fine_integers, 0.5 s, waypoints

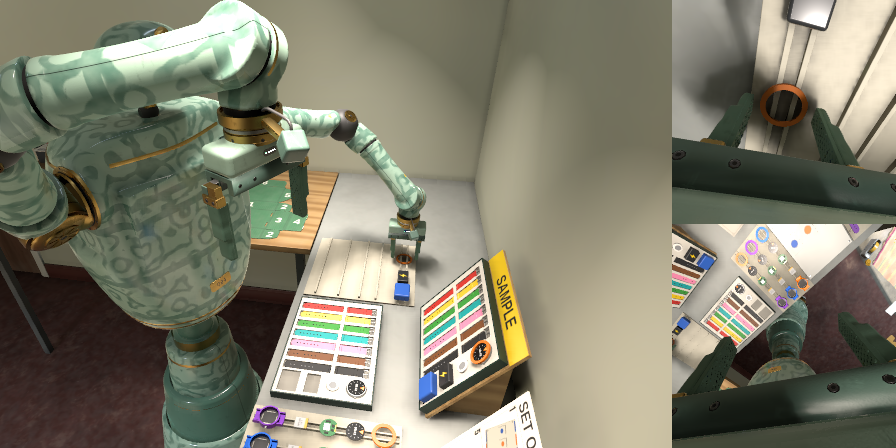R 463 -158 583, 3 0 -100, -10 -99 0, 110. L 352 561 35, 0 0 -100, -92 -40 0, 63. Base. Camera 790 -491 885, -46 70 -55, 83 55 -1
46314,-15773,58283,-31338,1643,-506,11000,35167,56057,3526,-26252,17253,44,6346,0,0,0

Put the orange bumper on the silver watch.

46332,-15770,58276,-31338,1645,-501,11000,35119,56126,2222,-26211,17221,-78,4445,2,-1,-2
